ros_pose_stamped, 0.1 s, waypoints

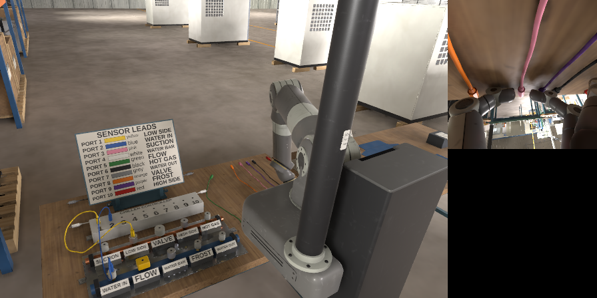R 355 -340 9, -61 -15 -78, 8 -99 13, 25, tips 0 -25 157, 30 124 157, 0 23 160, -30 125 157. Base. Camera -364 541 898, 76 -47 -45, -51 -86 3
pose: {position: {x: 0.3545, y: -0.3397, z: 0.0092}, orientation: {x: 0.944, y: 0.018, z: -0.322, w: 0.073}}
gripper: {position: 0.0246}
thumb: {thumb_x: 0.0000, thumb_y: -0.0249, thumb_z: 0.1570}
index: {index_x: 0.0303, index_y: 0.1244, index_z: 0.1571}
middle: {middle_x: 0.0000, middle_y: 0.0229, middle_z: 0.1597}
ring: {ring_x: -0.0303, ring_y: 0.1248, ring_z: 0.1569}
base: {forward: 0.0000, left: 0.0000, turn_left: 0.000}

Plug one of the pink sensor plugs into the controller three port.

pose: {position: {x: 0.3549, y: -0.3401, z: 0.0074}, orientation: {x: 0.944, y: 0.017, z: -0.322, w: 0.075}}
gripper: {position: 0.0158}
thumb: {thumb_x: 0.0000, thumb_y: -0.0209, thumb_z: 0.1581}
index: {index_x: 0.0303, index_y: 0.1230, index_z: 0.1585}
middle: {middle_x: 0.0000, middle_y: 0.0180, middle_z: 0.1597}
ring: {ring_x: -0.0303, ring_y: 0.1247, ring_z: 0.1569}
base: {forward: -0.0001, left: 0.0000, turn_left: 0.000}
